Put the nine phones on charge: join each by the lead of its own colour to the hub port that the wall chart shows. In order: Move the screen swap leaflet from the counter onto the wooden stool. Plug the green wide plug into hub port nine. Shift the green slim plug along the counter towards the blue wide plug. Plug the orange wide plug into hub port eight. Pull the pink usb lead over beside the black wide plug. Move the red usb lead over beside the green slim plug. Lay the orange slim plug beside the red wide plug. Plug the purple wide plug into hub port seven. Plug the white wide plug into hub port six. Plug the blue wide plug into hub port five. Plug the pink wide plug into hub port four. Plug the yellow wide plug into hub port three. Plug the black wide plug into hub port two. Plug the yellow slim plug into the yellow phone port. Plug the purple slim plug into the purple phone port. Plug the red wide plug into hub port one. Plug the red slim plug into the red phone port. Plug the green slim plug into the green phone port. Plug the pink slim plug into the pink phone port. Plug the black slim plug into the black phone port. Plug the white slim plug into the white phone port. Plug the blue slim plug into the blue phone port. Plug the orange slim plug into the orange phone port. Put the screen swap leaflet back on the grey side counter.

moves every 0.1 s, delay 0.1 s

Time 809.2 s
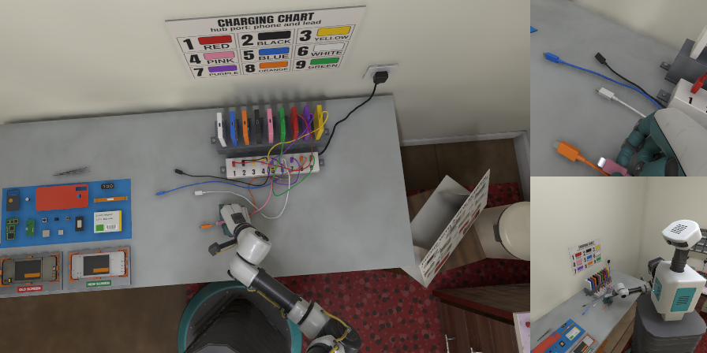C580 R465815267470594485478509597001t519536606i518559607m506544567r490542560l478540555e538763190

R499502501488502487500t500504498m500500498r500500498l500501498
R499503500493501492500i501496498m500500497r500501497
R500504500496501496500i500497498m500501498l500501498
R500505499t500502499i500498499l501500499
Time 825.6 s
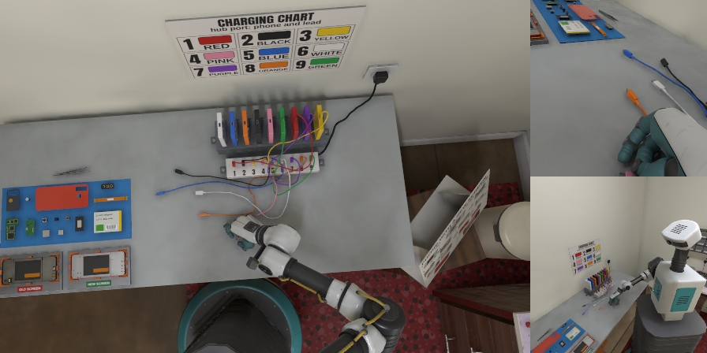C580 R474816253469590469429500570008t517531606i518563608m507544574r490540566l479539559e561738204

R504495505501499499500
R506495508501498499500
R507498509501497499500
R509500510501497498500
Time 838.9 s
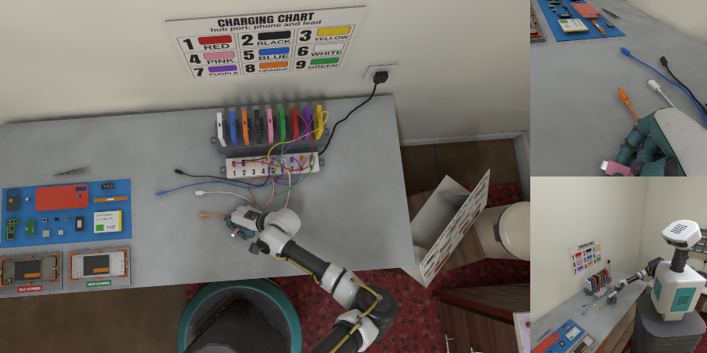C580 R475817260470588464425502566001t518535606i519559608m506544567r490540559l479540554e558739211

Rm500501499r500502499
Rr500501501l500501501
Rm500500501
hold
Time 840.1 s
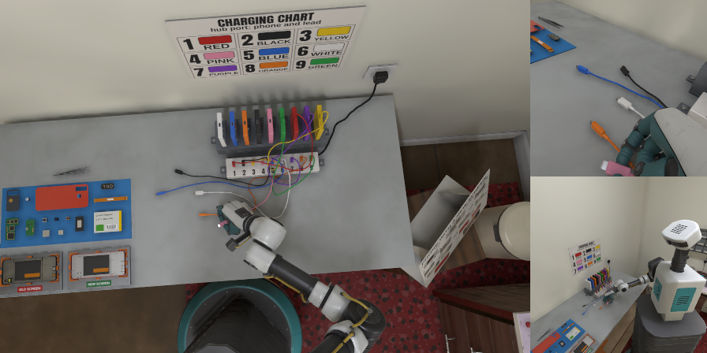C580 R465811267457587475456504590002t518534606i519558608m506544566r490542559l479541553e552750201

R486503509500514499500
R486503509500514499500
R487503508500513500500t501503499
R488503507499512500500
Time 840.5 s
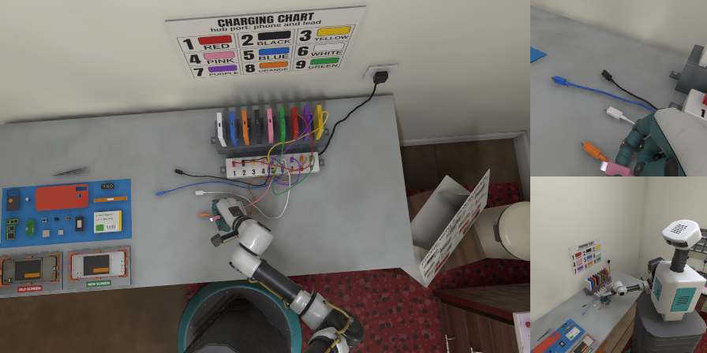C580 R459812271454587484475505597002t517534606i519558608m506544566r490542559l479541553e541760195

R491503505500508499500
R495502502500504500500
R499501500500501500500
R500501499
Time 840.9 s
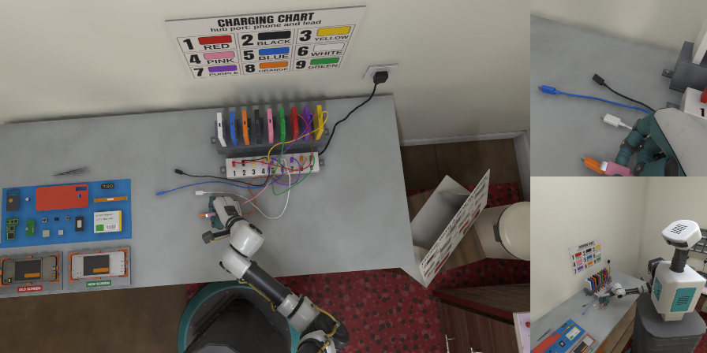C580 R456813273452587488485506599002t517534606i519558608m506544566r490542559l479541553e533766192

hold
R498501499
R492502500498501500500
R485504500495502500500
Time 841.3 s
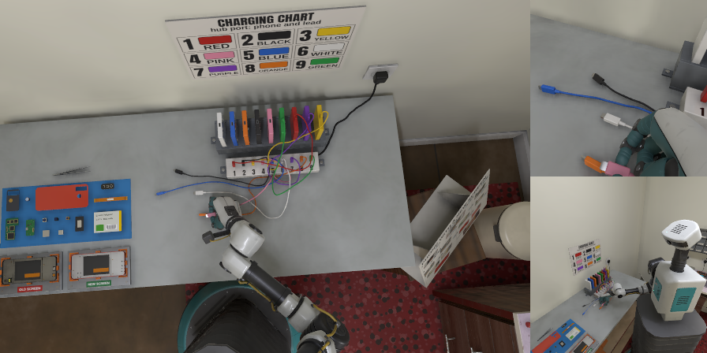C580 R455813273452587487486507599002t517534606i519558608m506544566r490542559l479541553e532766191

R481504500494502500500
R482504501494501499500
R488505501496501499500
R494506500498501500500
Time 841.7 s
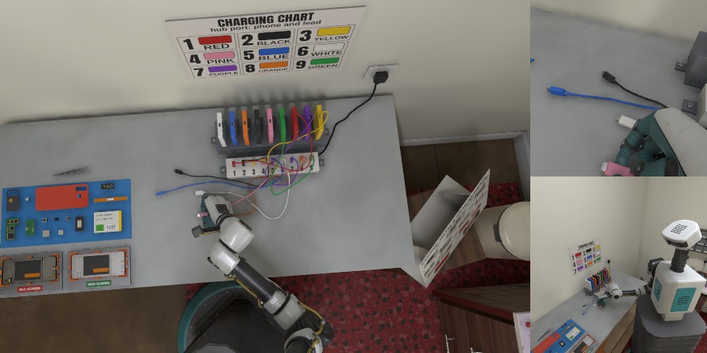C580 R449814273452586482488514598002t517534606i519558608m506544566r490542559l479541553e525769192

R498505499
hold
hold
hold
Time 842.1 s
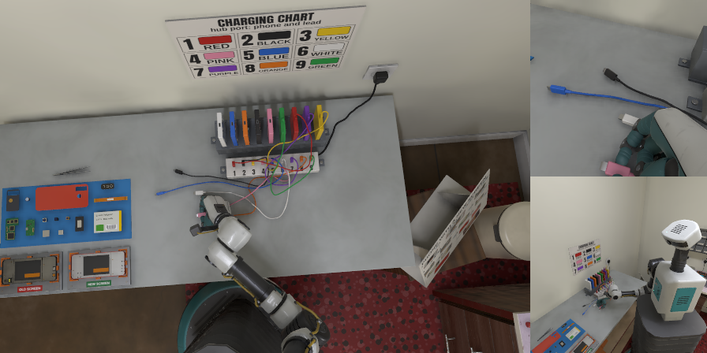C580 R448816273452586481488515598002t517534606i519558608m506544566r490542559l479541553e522770193

R499501500t500502499m500500501r500500501l500499501
R499502500
R499503500
R499503500501500500500m500500501
R499503499503500500500
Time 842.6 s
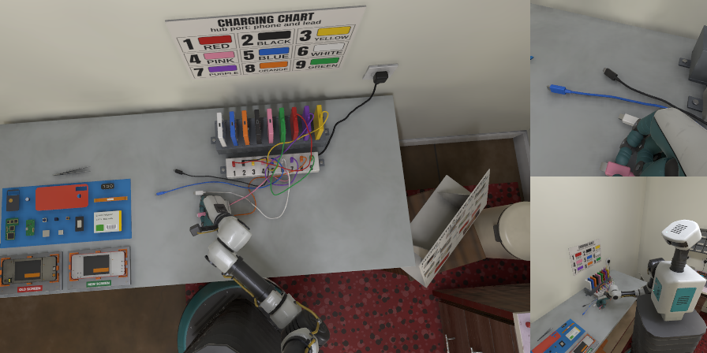C580 R448816273452586481488515598002t517534606i519558608m506544567r490542560l478540554e522770193

R500503499505500500500
R500503499505500501500i500498499r500499501
R500504499504500501500m500500501l500500501
R500504499503500500500
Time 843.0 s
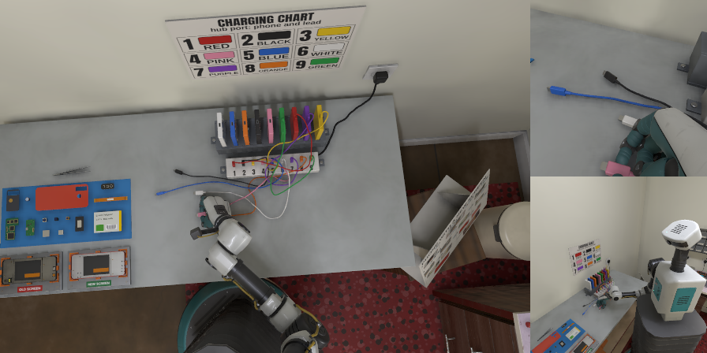C580 R448816274452586486488509599002t518534606i519558608m506544568r490542560l479540554e522771190

R500503499503500500500m500500501r500500501
Rm500500501
Rl501500501
Rt500501500
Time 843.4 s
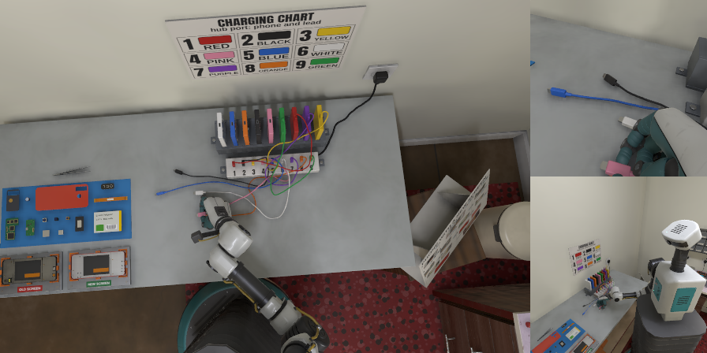C580 R448817274451587490488505599002t518534606i519558608m506544569r490541561l479540556e522771189

hold
hold
R499503499502501500500
R499503499505501501500
R500504499506501501500
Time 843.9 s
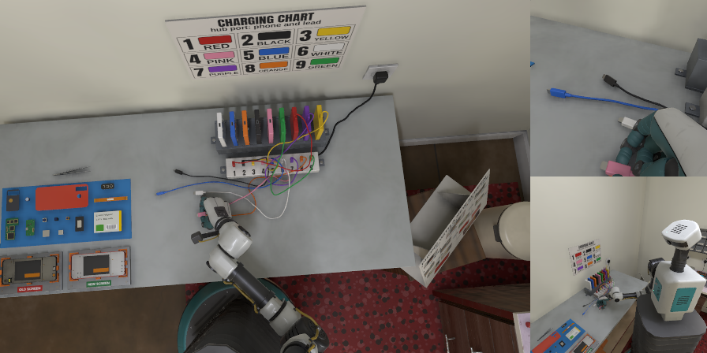C580 R448817274451587492489503599002t518534606i519558607m506544569r490541561l479540556e521771188

R500504499507500501500
R500503499506500500500m500500501r500500501
R500503499504500500500
hold
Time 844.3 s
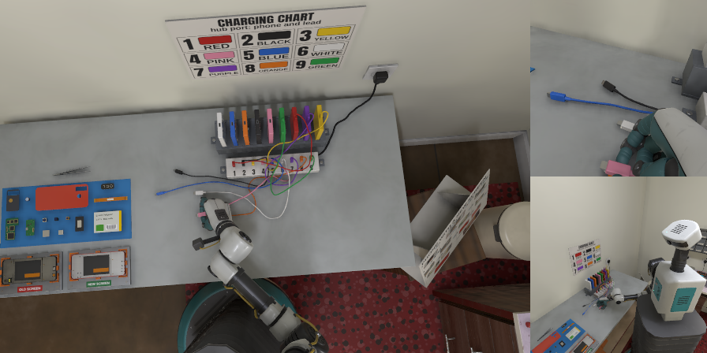C580 R448817274450587499489494599002t518534606i519558607m506544570r490541562l479540556e521771184

hold
hold
hold
hold
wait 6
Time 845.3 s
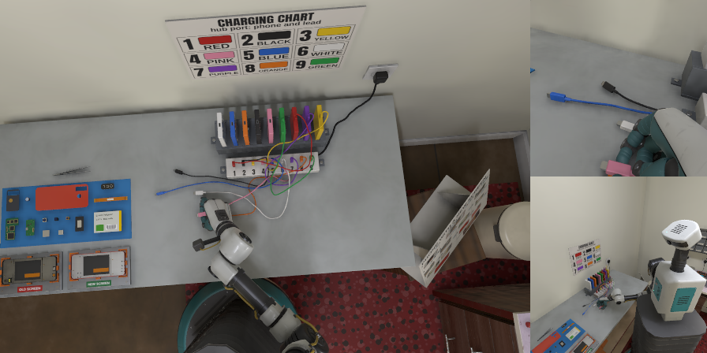C580 R448817274450586500489493599002t518534606i519558607m506544570r490541562l479540556e521771184

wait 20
R499503499501500500500
hold
R499502499
hold
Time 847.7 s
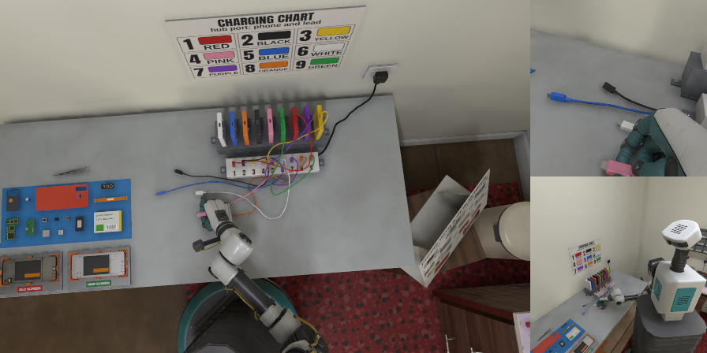C580 R448817274450586501489492599002t518534606i519558607m506544570r490541562l479540556e521771183

R500501500
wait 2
R499502499
Rt500503499i500497499
Rt501507497i501494497m500500499
Rt501511495i502490495m500500498r499500498l500500498
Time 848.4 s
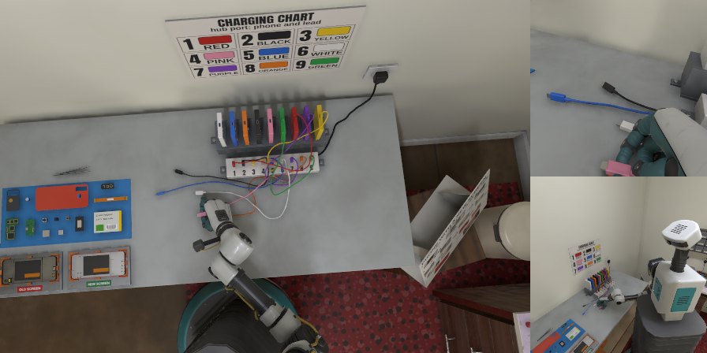C580 R448817274450586501489492599001t517534606i518558608m506544570r490541562l479540556e521771183

Rt501512494i502488494m500500497r499500497
R499500500t501508497i501492496m500500497l500500498
R499495500t501505498i501495498m500500497r500501497l500501498
R499490500i501495498m500500497l500501498
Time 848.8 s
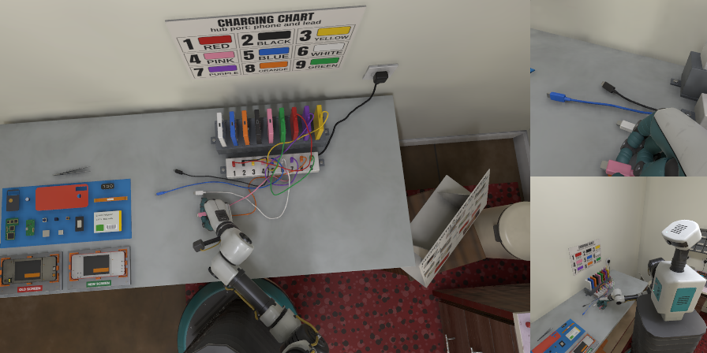C580 R448816274450586501489492599000t518535606i519557608m506544566r490541559l478540554e521771184

R499485499r500501497l500501498
R499484499m500501498r500501498l500501498
R499489500
R499496500
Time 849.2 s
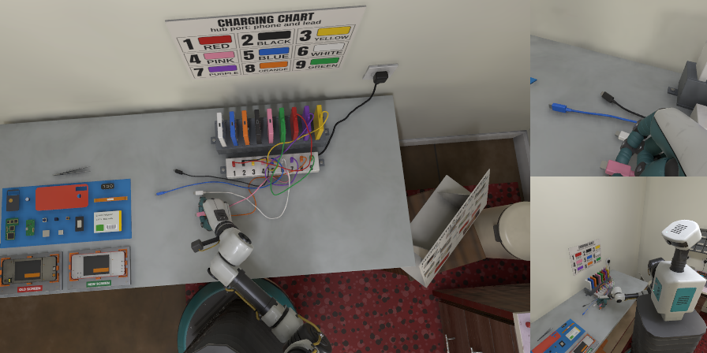C580 R448811274450586501489492599001t518535606i519558608m506544564r490542556l478542551e523771184

hold
hold
R499494499
R499487500
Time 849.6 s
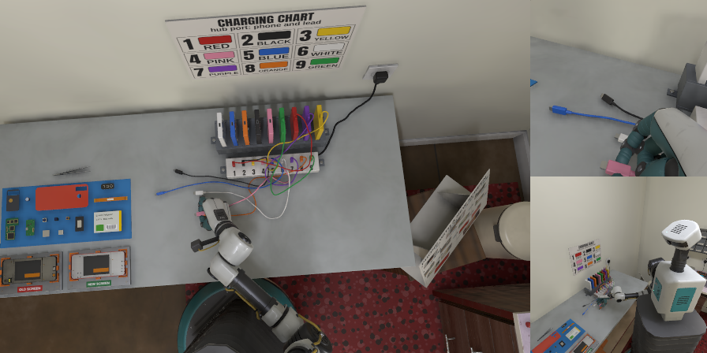C580 R448810274450586501489492599001t518535606i519558608m506545563r490543556l478542551e523771184

R500478500
R500472500501500499500
R503470502506501492500
R509470505511502484500
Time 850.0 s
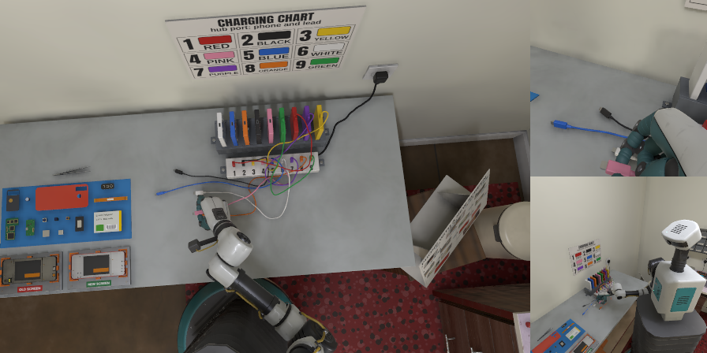C580 R449800274451587502489491599001t518535606i519558608m506545563r490543556l478542551e526770186

R517470509514504476500t500506497i501494497
R525470514514506470500t500508496i501493496
R530471517512508467500t501509496i502491496
R534472519510508466500t501510495i502490495
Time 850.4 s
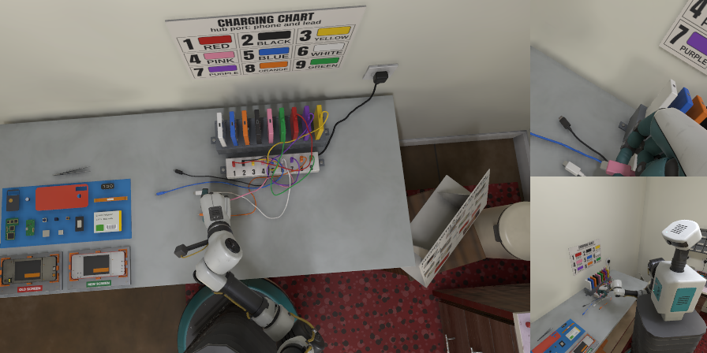C580 R458787279486597522489477597001t517535606i518557608m506545563r490543556l478542551e519772186

R535473520508509465500t502511495i502489494
R536474520507509464500t502512494i502488493
R535474520507510464500
R535475522506510464500
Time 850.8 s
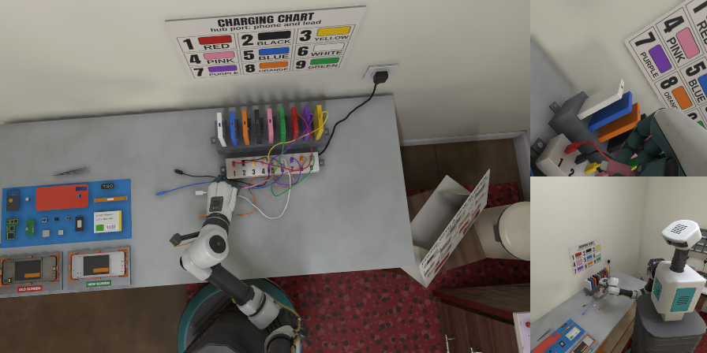C580 R476775288536588531489472595000t517535606i518557608m506545563r490543556l478542551e509773194

R533478524505510464500
R531481527505509466500
R526487536503506475500
R523493545502503485500t501509496i501492496m500501499r500501499
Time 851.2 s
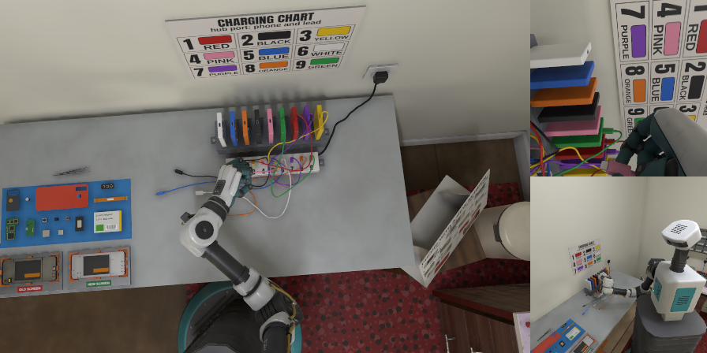C580 R491765298576558528488471595000t517535606i519557608m506545563r490543556l478542551e506771204

R522497552t501507497i501493497
R522500553t501509496i501492496
R521500553500500500500t502510495i502491494
R519501550499500500500t501511494i502489493
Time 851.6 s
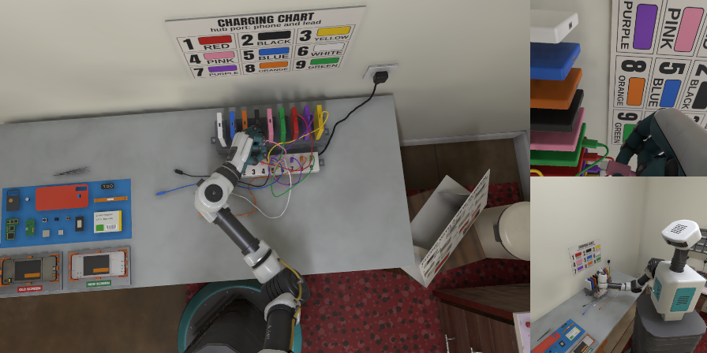C580 R501763320582551526487472595001t517535606i518557608m506546562r490543556l478542551e510764220

R510508539492499500500t502513494
R502515526484499500500
R497516516483499500500
R496513510487499500500
